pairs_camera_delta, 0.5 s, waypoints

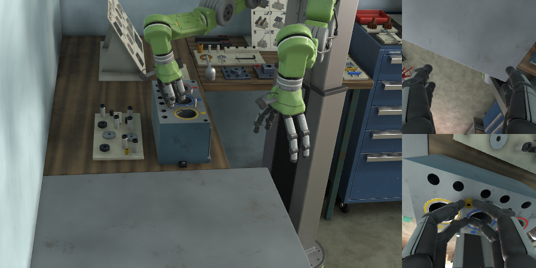R -85 -107 1833, 17 79 60, -46 -47 75, 11, tips 18 -14 146, 18 13 146, -18 6 144, -18 -7 144. L 196 16 1422, -6 86 51, -52 -46 72, 126, tips 18 74 147, 18 -74 147, -18 -74 147, -18 74 147. Base. Camera 1017, 6 -86 -51

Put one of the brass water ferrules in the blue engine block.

R: position x=+0 y=-7 z=-4 rotation rx=+0.2 ry=+0.1 rz=+0.0 grip=+9 thumb thumb_x=+0 thumb_y=-5 thumb_z=+0 index index_x=+0 index_y=+5 index_z=+0 middle middle_x=+0 middle_y=+8 middle_z=+1 ring ring_x=+0 ring_y=-7 ring_z=+1 | L: position x=+0 y=+0 z=+0 | base forward=+0 left=+0 turn_left=+0.0
